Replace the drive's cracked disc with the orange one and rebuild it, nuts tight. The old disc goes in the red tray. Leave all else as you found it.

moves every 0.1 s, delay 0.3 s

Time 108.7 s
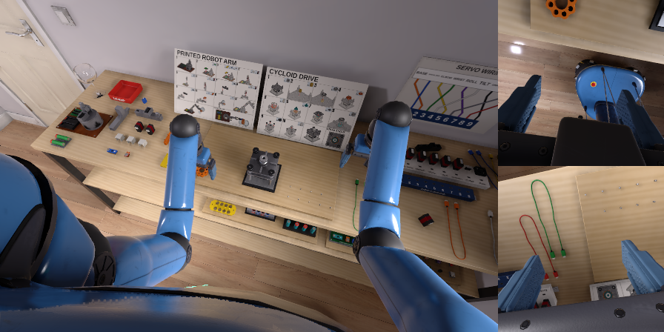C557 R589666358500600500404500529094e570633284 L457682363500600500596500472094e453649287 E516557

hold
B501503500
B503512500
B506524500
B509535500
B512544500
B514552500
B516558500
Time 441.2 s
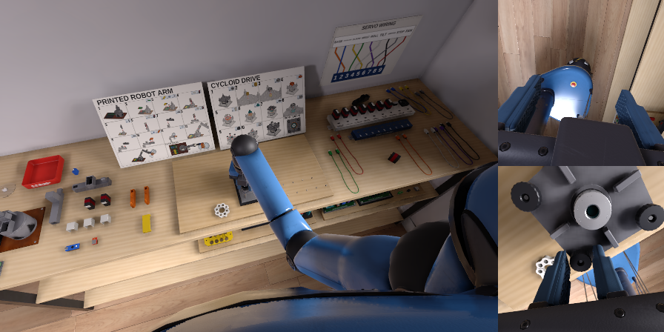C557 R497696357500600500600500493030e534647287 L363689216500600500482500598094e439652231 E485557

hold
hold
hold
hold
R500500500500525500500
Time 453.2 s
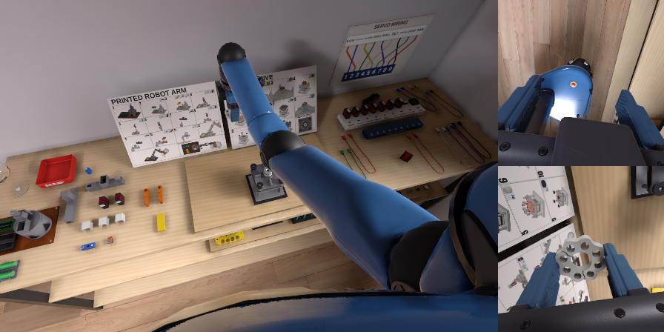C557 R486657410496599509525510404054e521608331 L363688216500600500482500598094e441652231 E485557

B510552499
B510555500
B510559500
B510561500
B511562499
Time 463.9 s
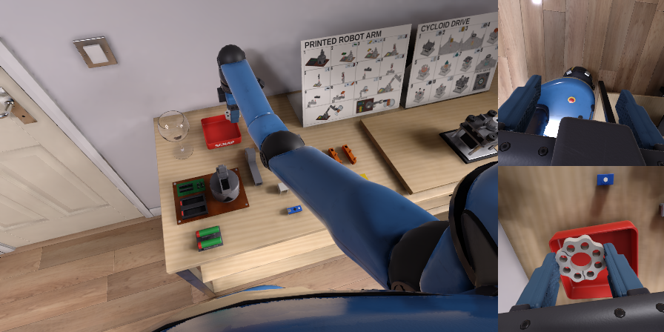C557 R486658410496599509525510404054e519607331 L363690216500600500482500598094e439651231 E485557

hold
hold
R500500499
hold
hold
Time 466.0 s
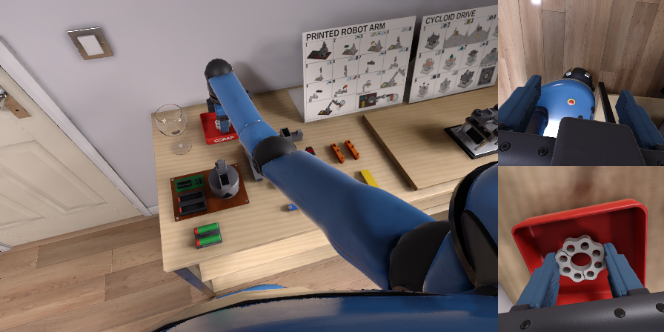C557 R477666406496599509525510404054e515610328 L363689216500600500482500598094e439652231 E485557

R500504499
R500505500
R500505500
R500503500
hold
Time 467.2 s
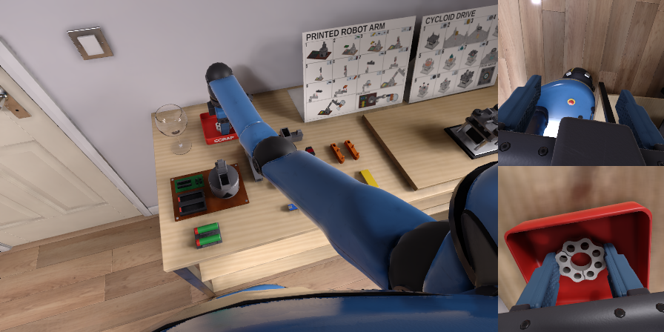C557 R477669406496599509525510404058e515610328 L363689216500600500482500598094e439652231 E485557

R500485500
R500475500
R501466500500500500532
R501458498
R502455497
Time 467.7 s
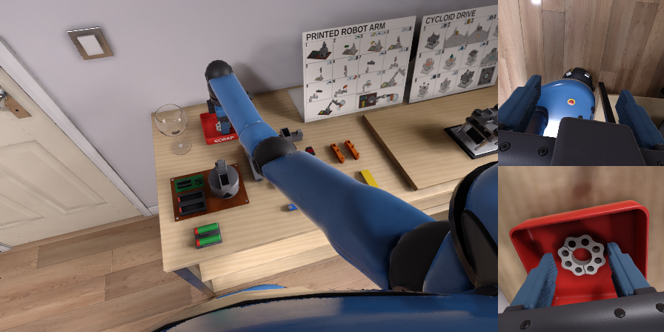C557 R477666405496599509525510404062e515610328 L363689216500600500482500598094e439652231 E485557

R502455495
R503460494
R502478496
R501494499
hold
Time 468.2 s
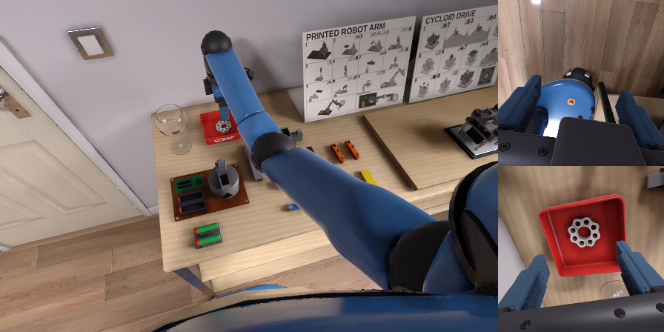C557 R478643404496599510525511404089e514607330 L363689216500600500482500598094e439652231 E485557

hold
hold
hold
hold
hold
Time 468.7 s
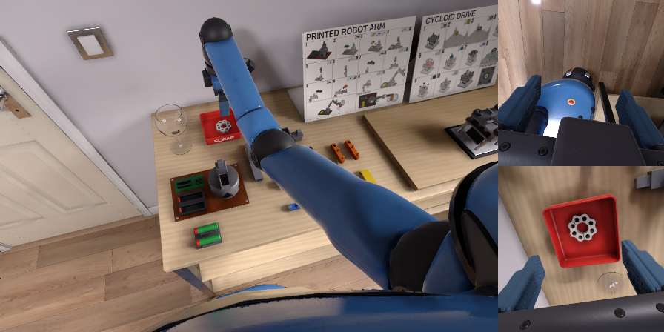C557 R478638403496599509525510404094e514606330 L363689216500600500482500598094e439652231 E485557

hold
hold
hold
hold
hold
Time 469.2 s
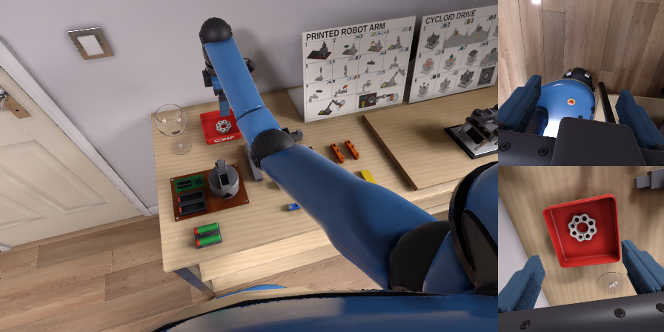C557 R478638403496599509525510404094e514606330 L363689216500600500482500598094e439652231 E485557

hold
hold
hold
hold
hold
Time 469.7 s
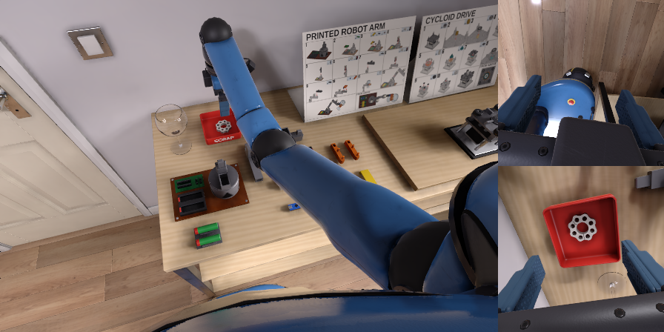C557 R478638403496599509525510404094e514606330 L363689216500600500482500598094e439652231 E485557

done
